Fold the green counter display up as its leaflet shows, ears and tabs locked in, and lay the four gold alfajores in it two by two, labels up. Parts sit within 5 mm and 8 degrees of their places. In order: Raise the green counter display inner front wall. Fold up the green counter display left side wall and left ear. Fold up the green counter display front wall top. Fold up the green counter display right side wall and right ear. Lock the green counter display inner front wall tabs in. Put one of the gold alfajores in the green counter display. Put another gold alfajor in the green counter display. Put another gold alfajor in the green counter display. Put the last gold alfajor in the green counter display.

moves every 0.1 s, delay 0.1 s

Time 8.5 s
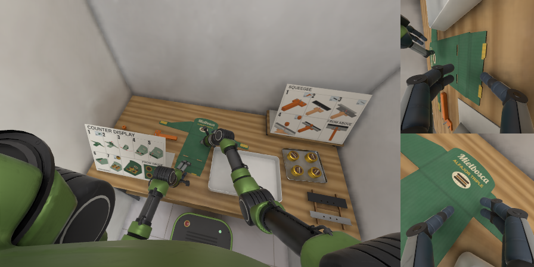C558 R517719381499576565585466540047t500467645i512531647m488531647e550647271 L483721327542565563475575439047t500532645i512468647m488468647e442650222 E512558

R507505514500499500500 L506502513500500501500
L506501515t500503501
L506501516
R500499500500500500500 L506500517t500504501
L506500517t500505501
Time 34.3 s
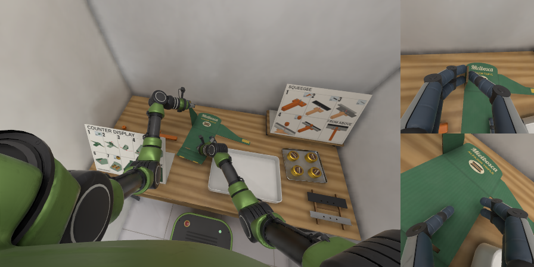C558 R512722372507566574587459528048t500467645i512532647m488532647e550652257 L486678410531570564593494463000t500509646i512491647m488491647e451647295 E512558

Rt500486501 Lt500485492i500509495m500509495
Lt500485492i500510495m500511495
Li500511495
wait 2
Rt500486502
L500500500501500504500
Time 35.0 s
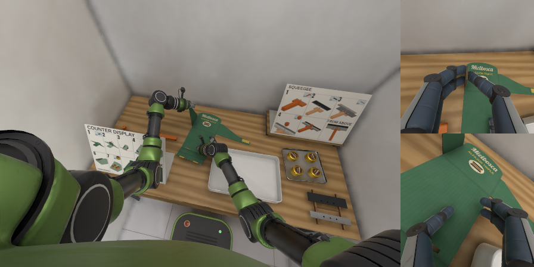C558 R512722372507566574587459528048t500467645i512532647m488532647e550652257 L486678410531570564593494463000t500506645i512492646m488492646e451647295 E512558

L500500499504500509500
L502501499507500518500
L502502498511500527500
L503504498513500534500
L502506499515500538500
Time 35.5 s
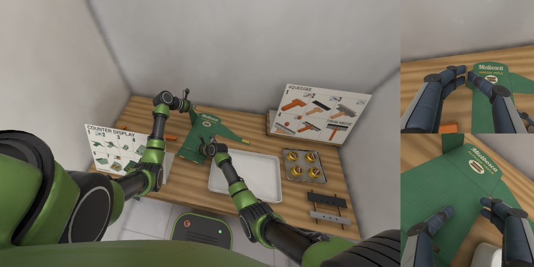C558 R512722372507566574587459528048t500467646i512532647m488532647e550652257 L486678410515569570591517463000t500506645i512491646m488492646e453648293 E512558

Rt500486501 L502508499516500540500
L501509499517500541500
L500511499517500541500
L499513500517500541500
L499515500516500541500
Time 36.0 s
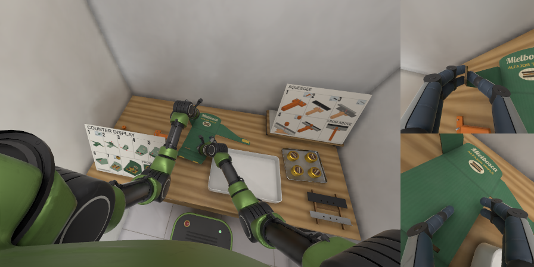C558 R512722372507566574587459528048t500467646i512532647m488532647e550652257 L485683410477546586561575476000t500506644i512491646m488492646e461650285 E512558

L498516500516500539500
L497515500514500534500t500487494i500513495
L497513500511500527500
L501506499506500515500
L507498497500500500500
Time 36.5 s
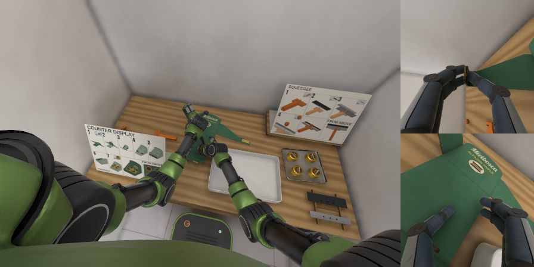C558 R512722372507566574587459528048t500467646i512532647m488532647e550652257 L484688411462516591522597492000t500506645i512490647m488493646e465650284 E512558

L511490495494500484500t500493497i500507497m500505498
Rt500487500 L515484494488500471500t500499500i500499500m500501500
L515483494486500466500t500501500i500498500m500499500
L513484495486501467500t500503500i500497500m500498500
L509487496489501472500t500500499i500500499m500500499
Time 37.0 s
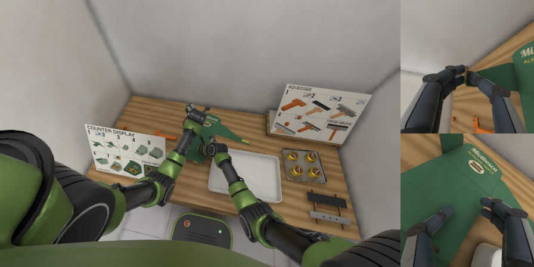C558 R512722372507566575587459528048t500467645i512532647m488532647e550652258 L489684409470537588549585481001t500508645i512489647m488490647e463651284 E512558

Rt500487501 L505490497492501480500t500501499i500499500m500499499
L502493497495500486500t500511500i500491500m500490500
L501494496496500490500t500515501i500488500m500485500
L501492492497500492500t500509501i500494500m500492500
L502488485498500494500t500511500i500491500m500490500
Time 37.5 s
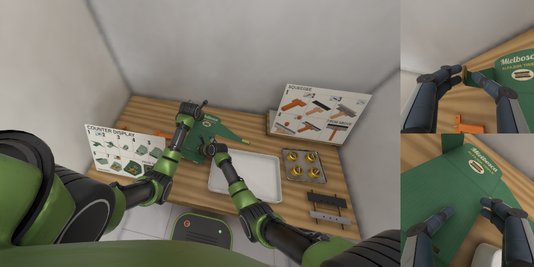C558 R512722372507566574587459528048t500467645i512532647m488532647e550652257 L492680407482552583569567473022t500519645i512480647m488480646e461651285 E512558

L501482482494499492500
Rt500488502 L498475484487498487500
L494473495478497480500t500503500
L490475510470496475500
L486479523465495472500
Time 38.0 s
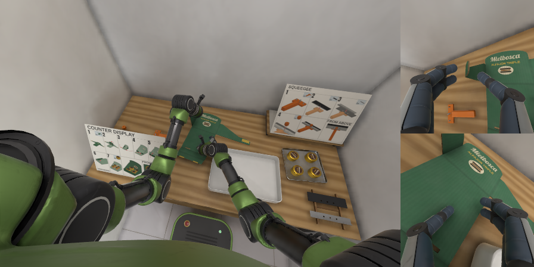C558 R512722372507566575587459528048t500467646i512532647m488532647e550652258 L491672403493571570582544463038t500528645i512473647m488473646e460649290 E512558

L484481530463494471500
L485487527467495474500
L489498519475496480500
L493505510485498487500
L497506504
